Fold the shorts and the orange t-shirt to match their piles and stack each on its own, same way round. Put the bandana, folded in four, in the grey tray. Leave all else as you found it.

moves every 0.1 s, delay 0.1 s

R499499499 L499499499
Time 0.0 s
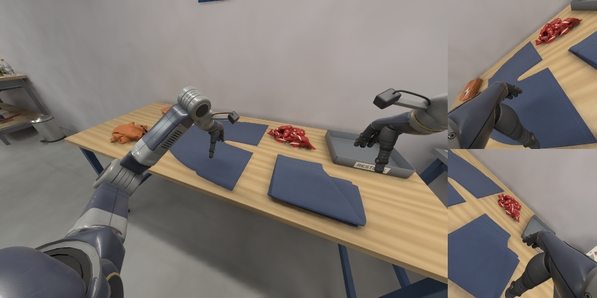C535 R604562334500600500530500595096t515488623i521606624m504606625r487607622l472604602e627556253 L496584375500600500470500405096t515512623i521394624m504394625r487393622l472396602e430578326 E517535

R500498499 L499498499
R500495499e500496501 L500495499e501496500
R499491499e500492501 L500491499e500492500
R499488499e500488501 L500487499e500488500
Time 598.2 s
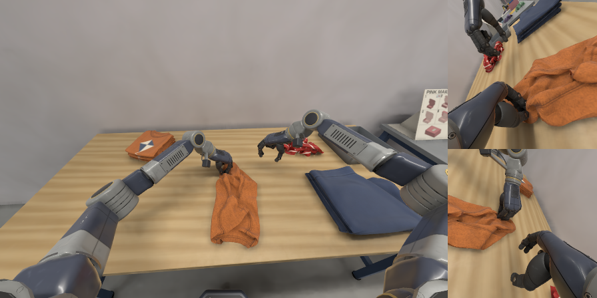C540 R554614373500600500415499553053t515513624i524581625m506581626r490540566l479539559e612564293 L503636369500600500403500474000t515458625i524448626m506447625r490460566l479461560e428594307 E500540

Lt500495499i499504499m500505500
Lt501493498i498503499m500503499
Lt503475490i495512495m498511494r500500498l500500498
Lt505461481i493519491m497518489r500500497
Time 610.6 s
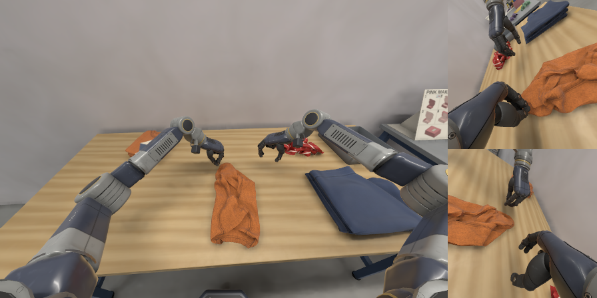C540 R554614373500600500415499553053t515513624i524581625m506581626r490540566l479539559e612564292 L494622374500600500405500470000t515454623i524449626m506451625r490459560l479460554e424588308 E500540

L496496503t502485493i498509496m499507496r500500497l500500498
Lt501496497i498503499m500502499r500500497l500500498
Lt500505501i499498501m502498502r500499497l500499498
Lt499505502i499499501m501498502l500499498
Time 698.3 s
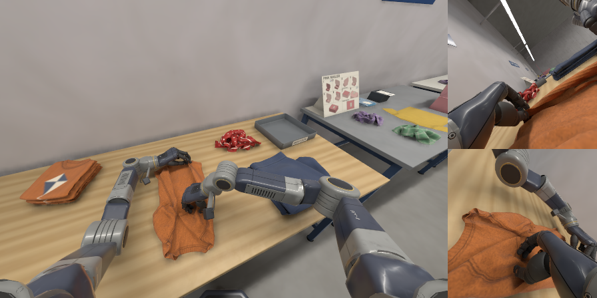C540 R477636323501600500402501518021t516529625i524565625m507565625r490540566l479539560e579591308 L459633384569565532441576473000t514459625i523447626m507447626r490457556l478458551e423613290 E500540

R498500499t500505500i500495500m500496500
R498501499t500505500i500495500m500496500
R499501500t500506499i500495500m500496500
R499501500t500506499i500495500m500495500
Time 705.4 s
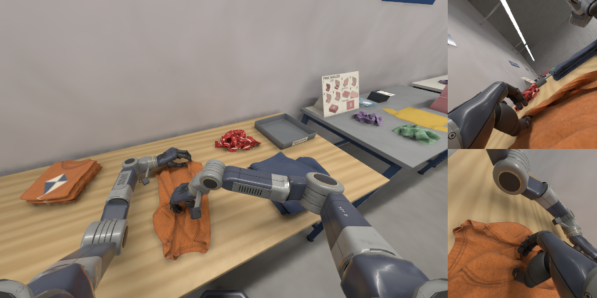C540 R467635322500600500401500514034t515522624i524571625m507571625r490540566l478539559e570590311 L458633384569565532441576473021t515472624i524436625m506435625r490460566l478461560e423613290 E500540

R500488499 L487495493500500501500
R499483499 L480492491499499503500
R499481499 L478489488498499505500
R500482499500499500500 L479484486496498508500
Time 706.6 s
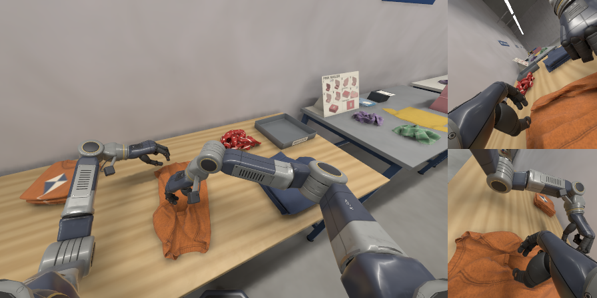C540 R467618323500600500401500510034t515522624i524571625m507571625r490540566l478539559e569582314 L438613366541588524424548455021t515472624i524436625m506435625r490460566l478461560e408613277 E500540

R512490506500498500500 L495488474494494509500
R517490508501497500500 L497490471494494508500
R521490509500497500500 L498491470493494508500
R524490511500497500500e517497496 L500491468493494508500
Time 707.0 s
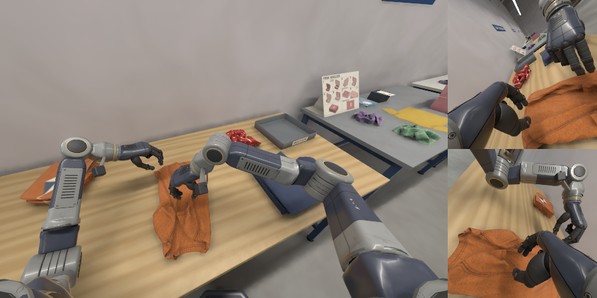C540 R472614326500600500400500506034t515522624i524571625m507571625r490540566l478539559e573581314 L435609355527594519424533445021t515472624i524436625m506435625r490460566l478461560e403613271 E500540

R527491513500497500500e519497495 L501492466494494508500
R530492514500497500500e519499494 L503495465494494508500
R531493514500498500500e519502493 L504496465493494508500
R526494512500498500500e516500494 L504497470494495506500
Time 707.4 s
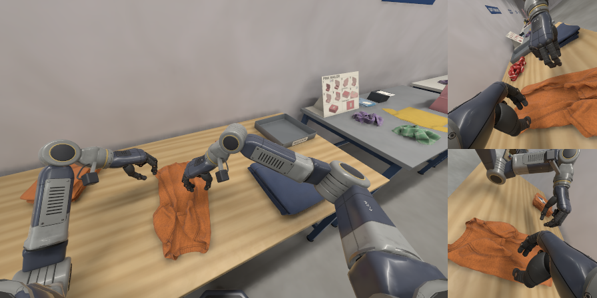C540 R484611332500600500400500502034t515522624i524571625m507571625r490540566l478539559e581580312 L434607341514598512426518435021t515472624i524436625m506435625r490460566l478461560e401614265 E500540

R519496508 L503498478496496504500
R510497504 L502499488
L501499496499500501500
hold
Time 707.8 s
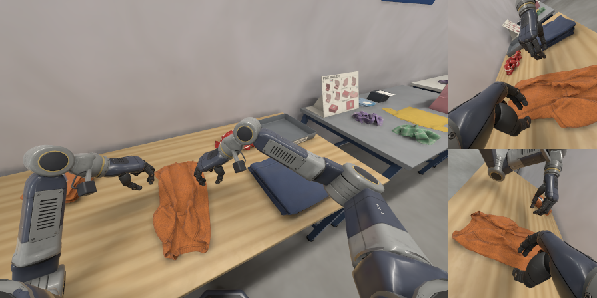C540 R492609336500600500400500500034t515522624i524571625m507571625r490540566l478539559e586580310 L435606331507600507430509429021t515472624i524436625m506435625r490460566l478461560e400614262 E500540

hold
hold
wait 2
L502499500
hold
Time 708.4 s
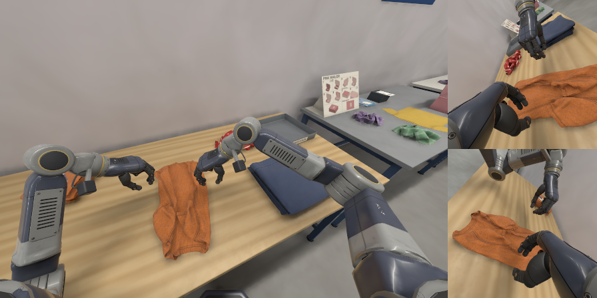C540 R492609336500600500400500500034t515522624i523571625m507571625r490540566l478539559e586580310 L435606331506600506429509430021t515472624i524436625m506435625r490460566l478461560e400614262 E500540

L501500499
hold
hold
B500500503
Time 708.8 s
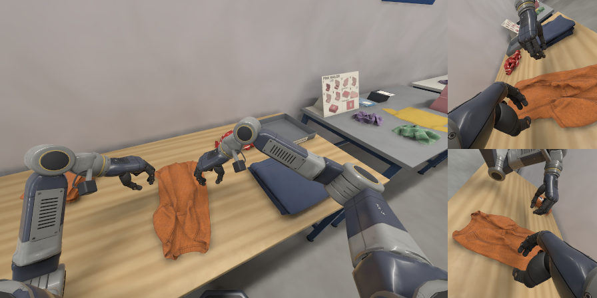C540 R492609336500600500400500500034t515522624i523571625m507571625r490540566l478539559e586580310 L435606331506600506429509430021t515472624i524436625m506435625r490460566l478461560e400614262 E500540

B500499512
B500498525
B500498537
B501498548
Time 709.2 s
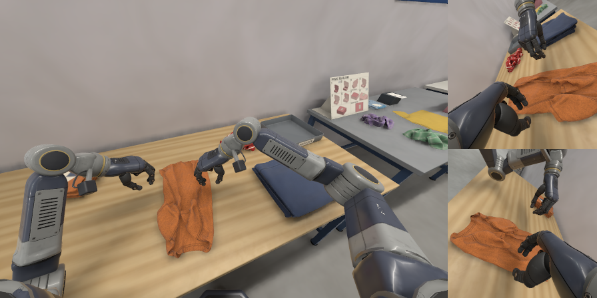C540 R492609336500600500400500500034t515522624i524571625m507571625r490540566l478539559e587580309 L435606331506600506429509430021t515472624i524436625m506435625r490460566l478461560e400614263 E500540

L500499499 B501497558
B501496567
B501496572
B501495575
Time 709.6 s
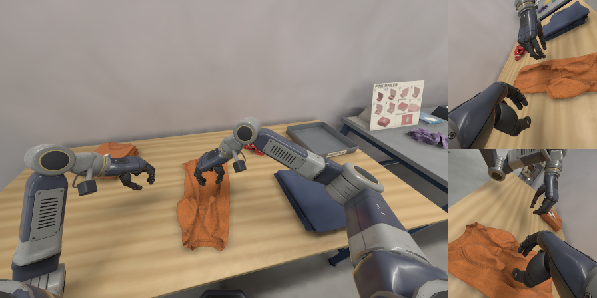C540 R492609336500600500400500500034t515522624i524571625m507571625r490540566l478539559e588580307 L435606331506600506429509430021t515472624i524436625m506435625r490460566l478461560e401614265 E500540

R501499499 B501495575
B501496573
B501496569
B500496564
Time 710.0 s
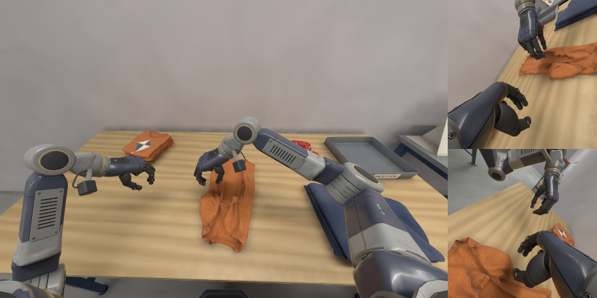C540 R492609336500600500400500500034t515522624i523571625m507571625r490540566l478539559e588580308 L435606331506600506430509430021t515472624i524436625m506435625r490460566l478461560e401614265 E500540

B500497555
B501498544
B501498533
B500499521
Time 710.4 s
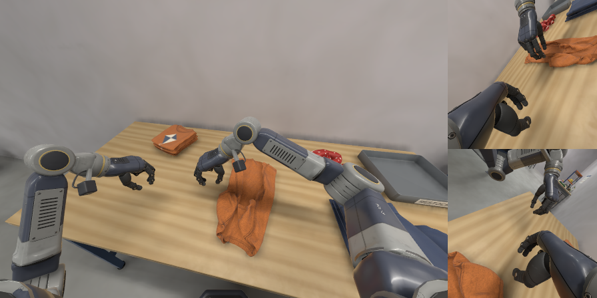C540 R492608336500600500400500500034t515522624i524571625m507571625r490540566l478539559e587580309 L435606331506600506430509430021t515472624i524436625m506435625r490460566l478461560e401614263 E500540

hold
hold
hold
hold
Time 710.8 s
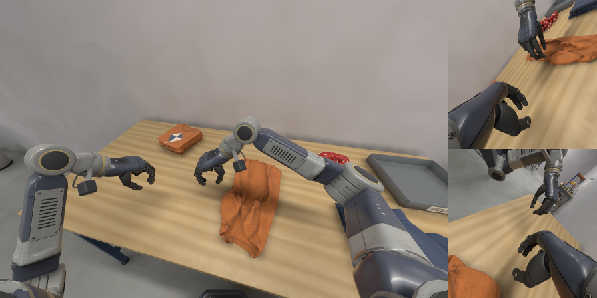C540 R492608336500600500400500500034t515522624i524571625m507571625r490540566l478539559e586580310 L435606331506600506429509430021t515472624i524436625m506435625r490460566l478461560e400614262 E500540

hold
R506500508500502500500 L508500500500503500500t500505500i500494500m500494500
R512501518500504500500 L517500502500507501500t500506500i500493500m500493500
R518502528500506499500 L527501504500511501500
R522503534500507499500 L533503505499514501500
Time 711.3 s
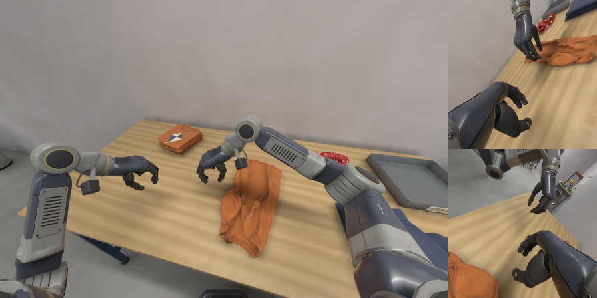C540 R494609340500600500400500503034t515522624i524571625m507571625r490540566l478539559e587580310 L439606332506600506426508433030t515475624i524431625m506430625r490460566l478461560e401613264 E500540

R523504537500508499500e504496499 L536505504499515501500
R522506536500509499500 L537505504500516501500
R521506533500509499500 L537506504500516501500
R519507531500508499500 L537507504500515501500
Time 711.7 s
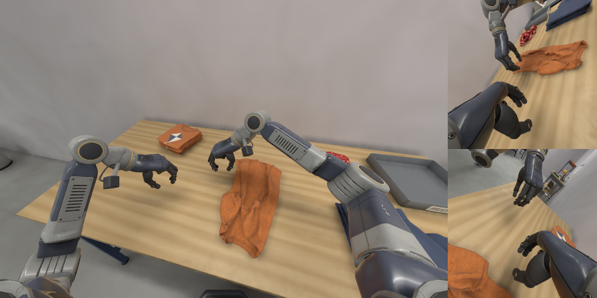C540 R503611356502600499401502515034t515522624i523571625m507571625r490540566l478539559e587579309 L453608334505600503413506451034t515477624i524429625m506428625r490460566l478461560e403612272 E500540

R518507530500508498500 L538508503500515501500e510494521
R517508528501507498500 L539508502500515501500e511493521
R516509527501506499500 L539510502500514501500
R515511526500506499500 L539512502500514501500
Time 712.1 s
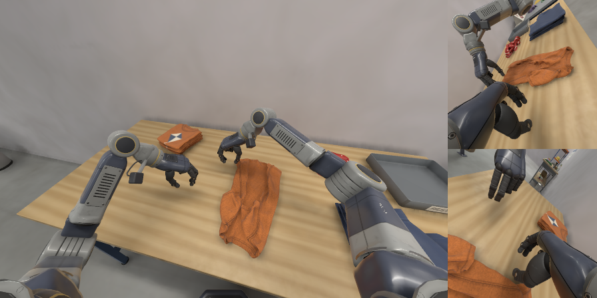C540 R511614369504600499404504527034t515522624i524571625m507571625r490540566l478539559e586578310 L470612336504600501404504473034t515477624i524429625m506428625r490460566l478461560e408609282 E500540

R514512524500506499500 L539513503500514501500
R513513523500506499500 L540515502500514501500
R512515521500506499500e490498504 L540516501500514501500
R511515520500505499500 L539517501500513501500
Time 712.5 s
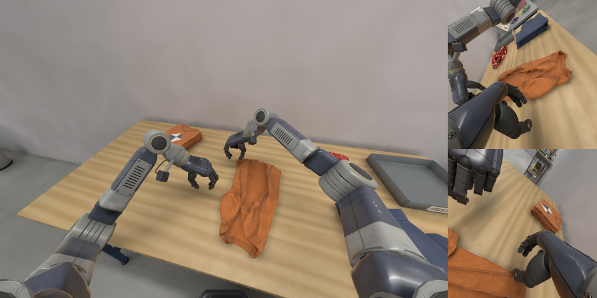C540 R517620380505600497407505535034t515522624i523571625m507571625r490540566l478539559e582579311 L487618337502600500400502494034t515477624i524429625m506428625r490460566l478461560e416608291 E500540

R509512515501504499500 L532514501501511501500
R506509509501503499500 L523510500501508501500
R503504504 L512505499
R501500500500501500500
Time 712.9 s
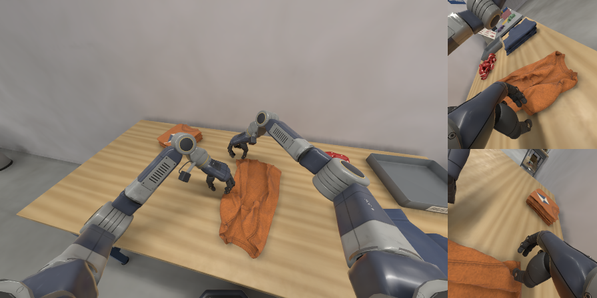C540 R521626387506600497409507541034t515522624i523571625m507571625r490540566l478539559e578578312 L501624338500600500401500511034t515477624i524429625m506428625r490460566l478461560e424606297 E500540

hold
hold
hold
R500500499
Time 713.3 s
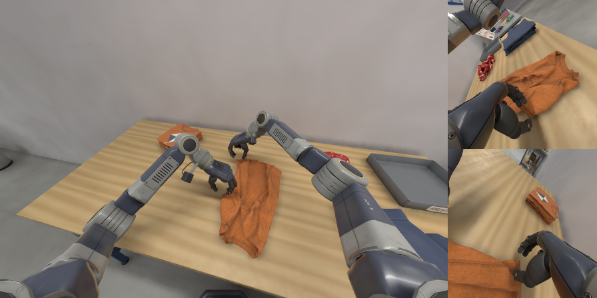C540 R521626388506600497409507542034t515522624i523571625m507571625r490540566l478539559e578578313 L502625338500600500401500511034t515477624i524429625m506428625r490460566l478461560e425606298 E500540

hold
L499500499
hold
hold
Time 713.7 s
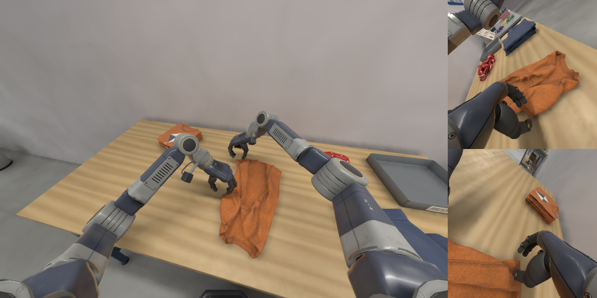C540 R521626388506600497409507542034t515522624i523571625m507571625r490540566l478539559e578579313 L501625338500600500401500511034t515477624i524429625m506428625r490460566l478461560e425606297 E500540

hold
R497502501t500503500i500498500m500498500 L499502497
R495506503t501508499i500495499m500496499r500501498l501500499 L498506495500500499500e496503496
R494510504t500503500i500498500m500498500r500501500l501500500 L498510494500500497500
R494512504t500498500i500501500m500501500r500500501 L498513495500500497500
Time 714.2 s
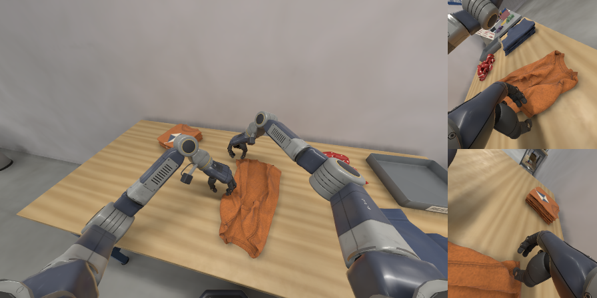C540 R520628389506600497409507542028t515526624i523569625m507569625r490540565l479539559e576579313 L501626337500600500401500511034t515477624i524429625m506428625r490460566l478461560e424607296 E500540

R496513502 L499516497500500498500
R499513500 L500516498499500498500
R501511498 L500513499
R500508498 L500509499
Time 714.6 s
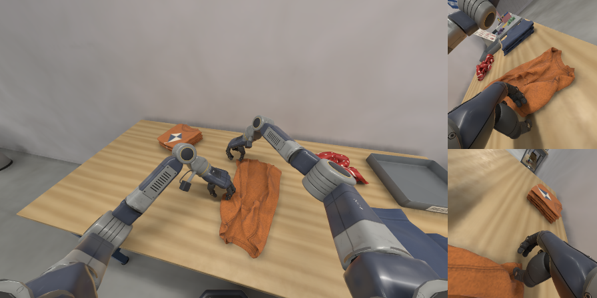C540 R519633391506600497409507542031t515524624i524570625m507570625r490540566l479539559e572581314 L501633336504600499401504511034t515477624i524429625m506428625r490460566l478461560e424612292 E500540

L500505499
hold
hold
hold
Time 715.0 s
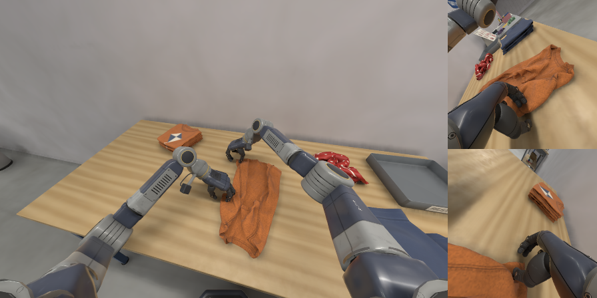C540 R519636390506600497409507542031t515524624i524570625m507570625r490540566l479539559e572582313 L501636336505600499401505511034t515477624i524429625m506428625r490460566l478461560e424613291 E500540

hold
hold
hold
R500499498
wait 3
R500500498 L500501499
hold
R501501499
L500500499
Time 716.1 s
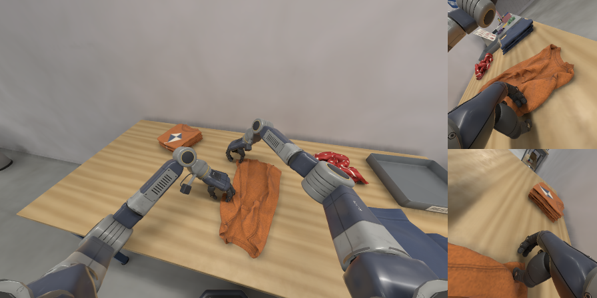C540 R519636390506600497409507542031t515524624i524570625m507570625r490540566l479539559e572582313 L501636336505600499401505511034t515477624i524429625m506428625r490460566l478461560e424613291 E500540

R500500498 L500501499
R500500498
R500501498 L500501499
L500501499
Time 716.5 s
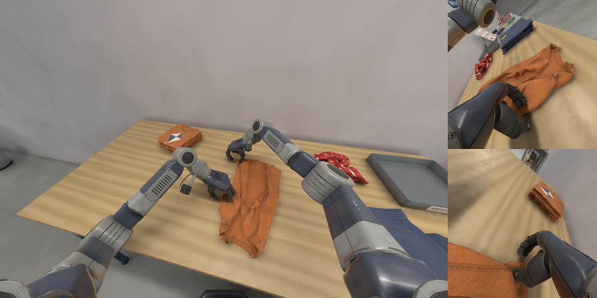C540 R519636390506600497409507542031t515524624i524570625m507570625r490540566l479539559e572582313 L501636336505600499401505511034t515477624i524429625m506428625r490460566l478461560e424613291 E500540

R500500499 L500501499
R500500499 L500501499
hold
hold
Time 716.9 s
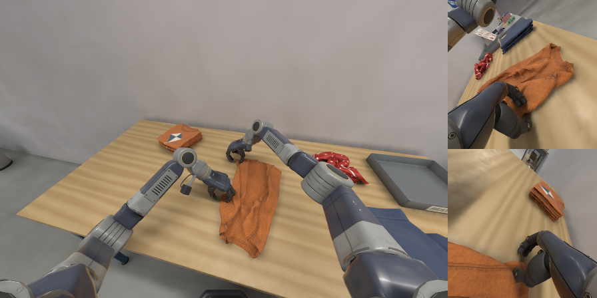C540 R519637390506600497409507542031t515524624i524570625m507570625r490540566l479539559e572582313 L501637336505600499401505511034t515477624i524429625m506428625r490460566l478461560e424613290 E500540

hold
R500500498 L500500499
R500501498 L500501499
hold
R501500499 L500501499
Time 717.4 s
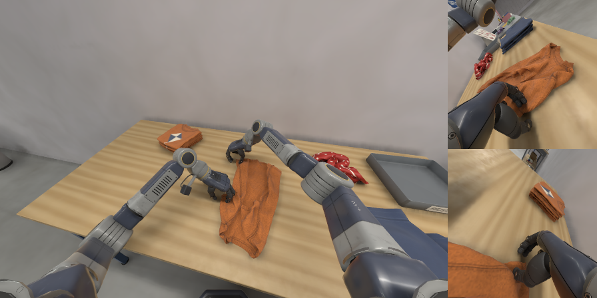C540 R519637390506600497409507542031t515524624i524570625m507570625r490540566l479539559e572583313 L501637336505600499401505511034t515477624i524429625m506429625r490460566l478461560e424614290 E500540

R501500499 L500501499
R500500498 L500502499
hold
R500500499
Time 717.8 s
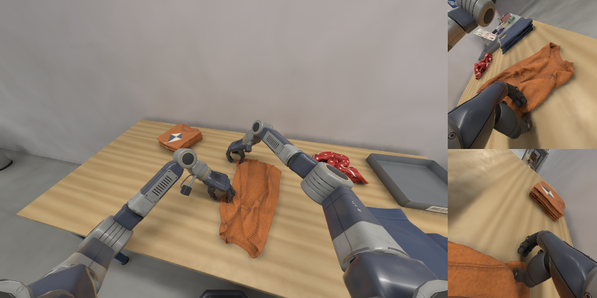C540 R519638390506600497409507542031t515524624i524570625m507570625r490540566l479539559e572583313 L501638336505600499401505511034t515477624i524429625m506429625r490460566l478461560e424614290 E500540

hold
Lm500499501
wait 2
R500501499 Li500500501
L500502499m500499501
hold
R501502498
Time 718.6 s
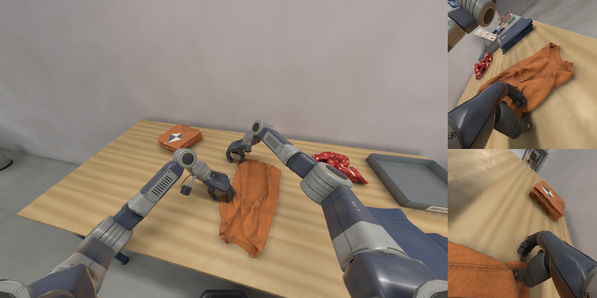C540 R519638391506600497409507542031t515524624i523569625m507570625r490540566l479539559e572583313 L501638336505600499401505511034t515477624i524429626m506429625r490460566l478461560e424614290 E500540

Ri501502500 Lm500499502
R501502498500500499500i501502501 Li500499500
hold
hold
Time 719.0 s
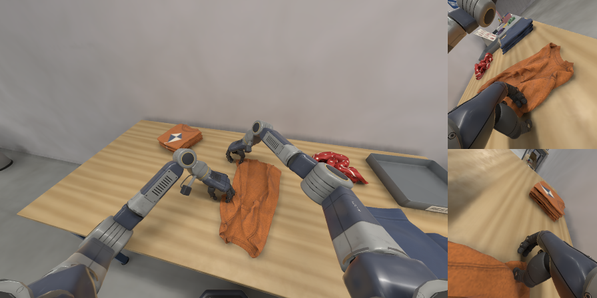C540 R519638391506600497409507542031t515524624i524570625m507570625r490540566l479539559e572583313 L501637336505600499401505511034t515477624i524429626m506429626r490460566l478461560e424614290 E500540

R500502499t500501500i500499500m500499500 Lt500499500i500503499m500502500
R501502498t500504500i500495500m500495500 L501503499t500496501i500507500m500506500
R502502498i500495500 L502502499i500506500
R503502497t500504500i500495500m500495500 L502502499t500495500i500505500m500506500
